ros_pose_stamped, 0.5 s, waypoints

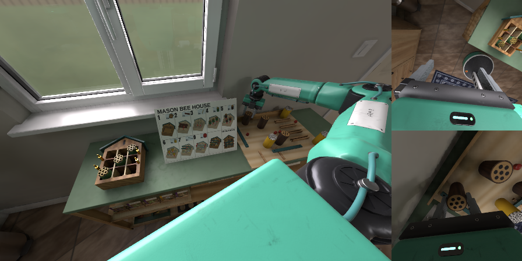R 517 -631 111, 0 0 -100, -84 -54 0, 45. L 492 505 443, 0 0 -100, 0 -100 0, 110. Base. Head -28 48. Camera 124 -39 657, 59 -32 -74, -48 -88 0
right_pose: {position: {x: 0.5167, y: -0.6310, z: 0.1113}, orientation: {x: -0.878, y: 0.479, z: 0.000, w: 0.000}}
right_gripper: {position: 0.0445}
left_pose: {position: {x: 0.4917, y: 0.5049, z: 0.4431}, orientation: {x: -1.000, y: 0.000, z: 0.001, w: 0.000}}
left_gripper: {position: 0.1100}
base: {forward: 0.0000, left: 0.0000, turn_left: 0.000}
head: {pan: -0.497, tilt: 0.835}

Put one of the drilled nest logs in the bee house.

right_pose: {position: {x: 0.5169, y: -0.6286, z: 0.2352}, orientation: {x: -0.878, y: 0.479, z: 0.000, w: 0.000}}
right_gripper: {position: 0.0347}
left_pose: {position: {x: 0.4914, y: 0.5052, z: 0.4430}, orientation: {x: -1.000, y: 0.000, z: 0.000, w: 0.000}}
base: {forward: 0.0000, left: 0.0002, turn_left: 0.000}
